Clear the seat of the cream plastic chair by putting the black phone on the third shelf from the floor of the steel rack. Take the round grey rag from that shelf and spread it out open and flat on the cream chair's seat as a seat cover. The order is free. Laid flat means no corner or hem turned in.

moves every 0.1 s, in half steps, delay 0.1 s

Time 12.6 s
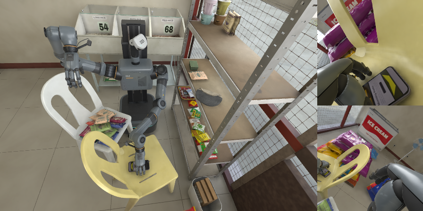C546 R403632416499600500514500401096t517487622i529606623m506607625r482607621e354647482 L484772353500600500485500599077t517500624i528408625m506404624r483404621e517722460

Lt500502500i499511500m500512500r501512500
L500500500i500501500m500512500r501511500
Lt501482500i500506500m500499500r500504500
Lt502460496i499514499m500499500r500502500
Lt503446489i498523498m500503500r500504500
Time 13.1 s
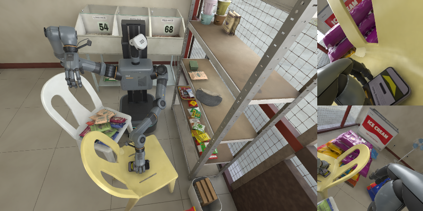C546 R403632416499600500514500401096t517487622i529606623m506607625r482607621e354647482 L484772353500600500485500599069t517498624i527413624m506412624r484414621e517722460

L500500500i498526497m500509499r500505500
Li498529497m500511499
Li498529496
hold
Lt505453488
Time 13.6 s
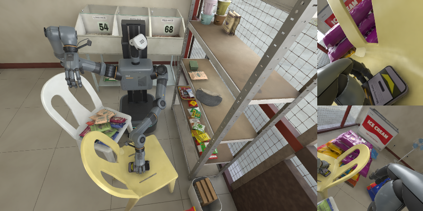C546 R403632416499600500514500401096t517487622i529606623m506607625r482607621e354647482 L484772353500600500485500599066t516494624i527411625m506410625r484411621e517722460

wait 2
R500494500e500494500 L500494500e502496501
R500484500e500484500 L500484500e502486501
R502474501e500474500 L500472500t506455490i498528497r500506500e502474501
R501464503e500466500 L500462500t506457491r500506500e500466500
R499458502e501460498 L500454500t506459491i498528497r500505500e502462501
R500450500e504456495 L500448500e503460499
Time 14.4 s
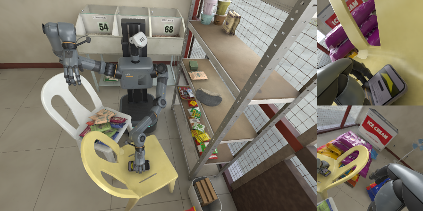C546 R403625416499600500514500401096t517487622i529606623m506607625r482607621e354639482 L484764353500600500485500599067t516493624i527411625m506410625r484415621e517715460

R500454500e503458497 L500452500m500511498e502460501
R499460502e500462500 L500458500e502462501
R499466502e497464501 L500464500e500464500
R500462500e500462500 L500462500e502464501
R500462500e501462498 L500462500e502464501
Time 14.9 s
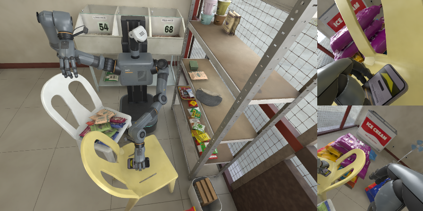C546 R403615416499600500514500401096t517487622i529606623m506607625r482607621e355629482 L484754352500600500485500599067t517493624i527411625m506410625r484415621e517705460

R502466501e498466499 L500464500e499464502
R501464503e498464499 L500462500e499464502
R499464502e497464501 L499462502e499464502
R500460500e500460500 L500458500t505459492i498527497r500504500e502462501
R500464500e499462502 L500462500e502462501
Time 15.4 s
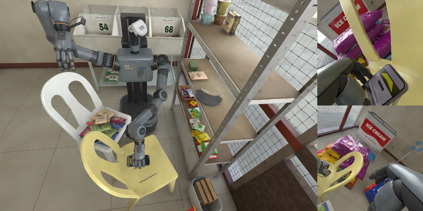C546 R403604416499600500514500401096t517487622i529606623m506607625r482607621e355619482 L484743353500600500485500599067t517493624i527411625m506410625r484415621e517695460

R500464500e497464501 L500462500e502462501
R499464502e498464499 L500464500e501464503
R499462502e500462500 L500460500e500464500
R502462501e500464500 L500460500e502464501
R502462501e501464498 L500460500e502464501
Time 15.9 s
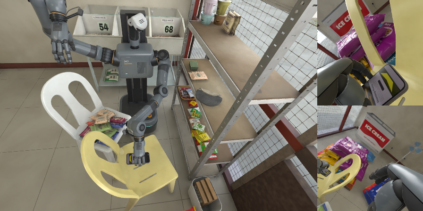C546 R403595416499600500514500401096t517487622i529606623m506607625r482607621e355609482 L484734353500600500485500599067t518494624i527411625m506410624r484416621e517685460

R499466502e498466499 L500466500e499466502
R499464502e498464499 L499464502e499466502
R500464500e497462501 L499464502e501464503
R502460501e500460500 L500458500e502460501
R502460501e500462500 L502458501e502460501
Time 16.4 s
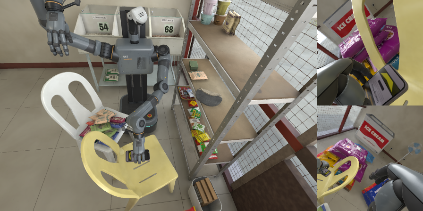C546 R403585416499600500514500401096t517487622i529606623m506607625r482607621e355599482 L484724353500600500485500599067t518494624i527411625m506410624r484416621e517675460

R499462502e498462499 L500458500e502462501
R499464502e497464501 L500462500e500462500
R500462500e499462502 L500462500e499462502
R500462500e499462502 L500462500e499462502
R499466502e497464501 L500466500e499464502
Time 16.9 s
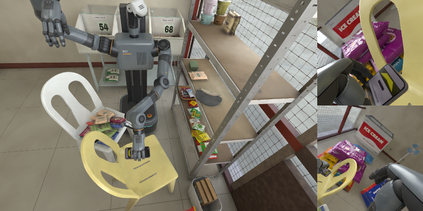C546 R403574415499600500514500401096t517487622i529606623m506607625r482607621e355589482 L484713353500600500485500599067t518494624i527411625m506410624r484416621e517665460

R499474502e494470504 L500472500e499466502
R500484500e494478504 L500482500e499476502
hold
hold
hold
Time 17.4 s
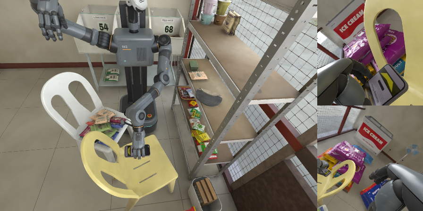C546 R403570416499600500514500401096t517487622i529606623m506607625r482607621e354584482 L484709353500600500485500599067t518494624i527411625m506410624r484416621e517660460

hold
hold
L512492507498496499500
L527486513498494499500
L552478526500488500500
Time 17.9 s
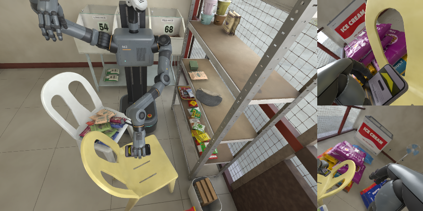C546 R403570415499600500514500401096t517487622i529606623m506607625r482607621e354584482 L487708354501600499482501598067t518494624i527411625m506410624r484416621e520662461

L570468534501482503500e569522521
R501498503 L582464541499478502500e574522525
L586462543500478500500e568520529
L588462544502478501500
L588460544502478501500
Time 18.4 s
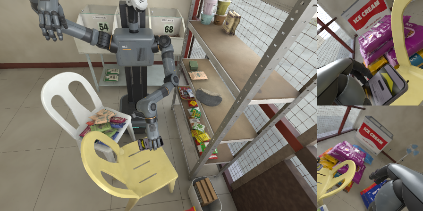C546 R403570416499600500514500401096t517487622i529606623m506607625r482607621e354584482 L508699364500600499464501593067t518494624i527411625m506410624r484416621e538668468

L588460544500478500500
L588460544500478500500
L590464544503476499500
L591468542503476499500
L592474543502474501500e550496530
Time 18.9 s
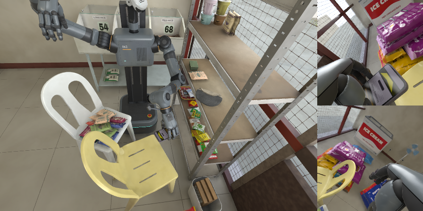C546 R403570416499600500514500401096t517487622i529606623m506607625r482607621e354584482 L534689377500600499443501582067t518494624i527411625m506410624r484416621e550671477

L592480543500472500500e551494532
L594484544500470500500e542498533
L594486544502470501500
L594488544502470501500
L594488544500468500500
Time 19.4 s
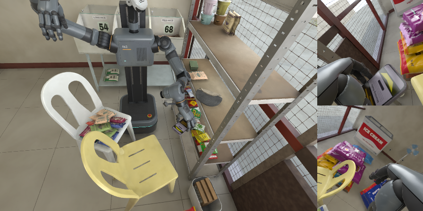C546 R403570416499600500514500401096t517487622i529606623m506607625r482607621e354584482 L557686388499600499425500566067t518494624i527411625m506410624r484416621e561671486

L592488543500470500500
L593486541501472498500
L596490536501476498500t503459491i498528497m501510499r499504500e530490526
L598494530500478500500e531486524
L601498523502482501500t503457490i498529497m501511499r499504500
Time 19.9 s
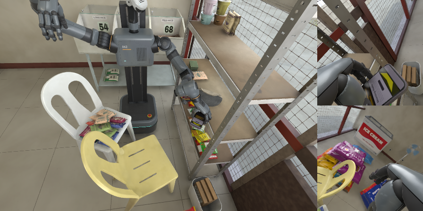C546 R403570416499600500514500401096t517487622i529606623m506607625r482607621e354584482 L583683398500600499411500545066t517493624i527411625m506410625r484416621e568670494

L603500519502486501500t504454489i497531496m501512499r499504499
L601502517500488500500r499504499
L600502516499488497500r499505500
L587506515499490497500t505456489i497530496r499505500
L569508512501492498500t505457490r499504500
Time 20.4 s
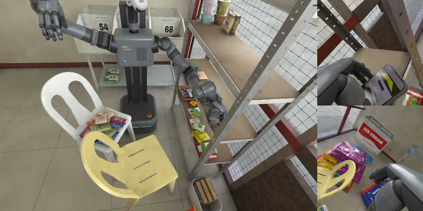C546 R403570416499600500514500401096t517487622i529606623m506607625r482607621e354584482 L609685403500600499406500535066t517493624i527411625m506410625r484415621e573666497

L541510506
L516508503498498499500i498529497m501511499r499504500
L504504502
Lt505458491m501511499r499504500
hold
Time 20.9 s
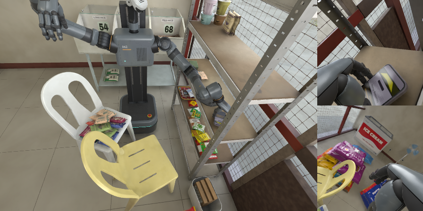C546 R403570416499600500514500401096t517487622i529606623m506607625r482607621e354584482 L615687404500600499405500532066t517493624i527411625m506410625r484415621e574666497

hold
L500502500
L500506500t505457490r499504500
L499508502r499504500
L499508502r499504500
L500510500m501512498r499504500
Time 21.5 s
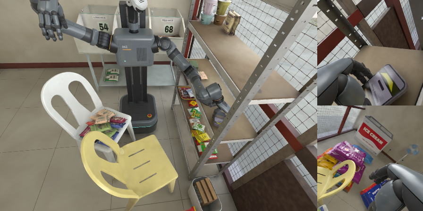C546 R403570416499600500514500401096t517487622i529606623m506607625r482607621e354584482 L615688404500600499405500533066t517493624i527411625m506410625r484415621e574666498

L500512500i497530496m501512498r499504500
L499498502t503458489m500515498r500506499
Lr500505499
Lt504459489r500505499
Lr500505500
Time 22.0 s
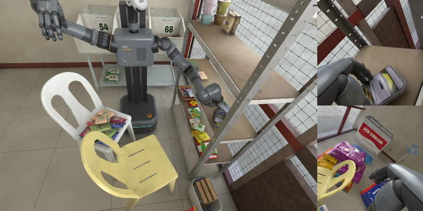C546 R403570416499600500514500401096t517487622i529606623m506607625r482607621e354584482 L615688404500600499405501532060t515489623i527414625m506410624r485422620e573666498

hold
Lt507460490r500500501
L500500500t504477497i499515499m500509499r500499500
Lt500498500i500501500m500501500
Lt500501500i500499500m500499500r500498500
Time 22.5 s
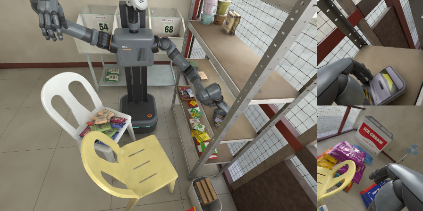C546 R403570416499600500514500401096t517487622i529606623m506607625r482607621e354584482 L615688404500600499405501532061t515489623i527414625m506410625r485425620e573666498

Lt500501500i500498500m500498500r500498500
Lt500501500i500497500m500497500r500497500
Lt500503500i500497500m500496500r500497500
Lt500509500i501491500m500492500r499488500
Lt501515500i502484499m500488500r498483500
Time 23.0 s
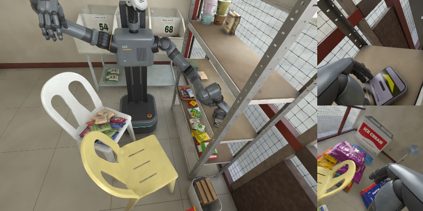C546 R403570416499600500514500401096t517487622i529606623m506607625r482607621e354584482 L615688404500600499405500532070t515494623i528409625m506405625r484419621e573666498

Lt501515500i502484498m500488500r498481500
Lm500493500
Lt501503500i500500501m500499500
Li500504501m500502500r500498500
Lt501499500i500505501m500504500
Lm500504500
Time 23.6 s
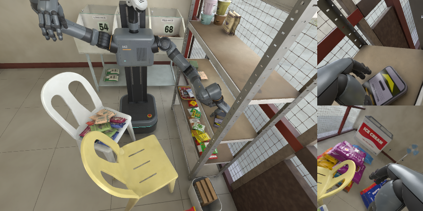C546 R403570416499600500514500401096t517487622i529606623m506607625r482607621e354584482 L615688404500600499405500532095t516508623i529397624m506395625r483400621e573666498

Lm500503500
hold
hold
hold
Le492506494
Le473522482
